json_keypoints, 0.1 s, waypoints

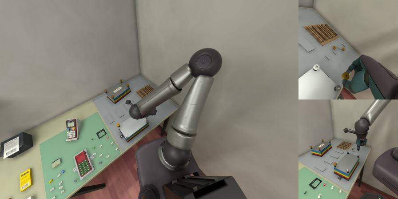R 354 37 993, 0 1 -100, 56 -83 -1, 8, tips 15 32 124, 15 64 125, 6 45 63, -10 42 56, -22 41 51. Base. Camera 13 133 1639, 58 -17 -80, -28 -96 0
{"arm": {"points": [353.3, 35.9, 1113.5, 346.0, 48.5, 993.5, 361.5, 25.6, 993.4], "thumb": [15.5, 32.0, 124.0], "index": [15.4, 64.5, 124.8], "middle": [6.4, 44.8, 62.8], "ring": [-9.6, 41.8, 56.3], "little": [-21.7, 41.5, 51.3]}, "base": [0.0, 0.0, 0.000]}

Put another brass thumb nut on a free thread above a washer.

{"arm": {"points": [329.0, 44.7, 1100.1, 324.5, 53.5, 980.1, 333.8, 35.8, 980.1], "thumb": [16.4, 47.7, 119.1], "index": [17.6, 49.7, 119.9], "middle": [6.4, 44.9, 63.5], "ring": [-9.7, 42.1, 55.8], "little": [-21.5, 42.1, 50.7]}, "base": [-0.1, -0.5, 0.001]}
